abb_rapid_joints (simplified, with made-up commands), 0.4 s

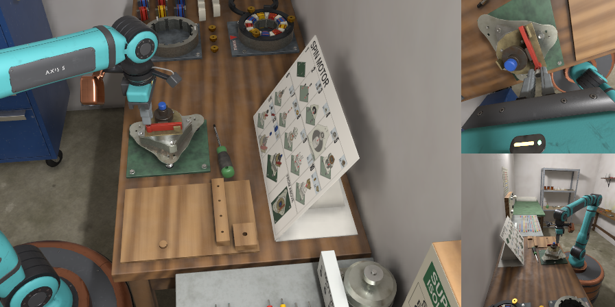R joints -13 -17 117 0 79 -136, 470 98 941, 0 0 -100, -50 -87 0, 13. Camera 233 -841 1801, 30 62 -73, 89 -46 -1
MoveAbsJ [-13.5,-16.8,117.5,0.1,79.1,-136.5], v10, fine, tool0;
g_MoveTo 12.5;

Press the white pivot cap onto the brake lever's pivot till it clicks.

MoveAbsJ [-13.4,-16.8,118.1,0.1,78.5,-136.5], v10, fine, tool0;
g_MoveTo 0.0;
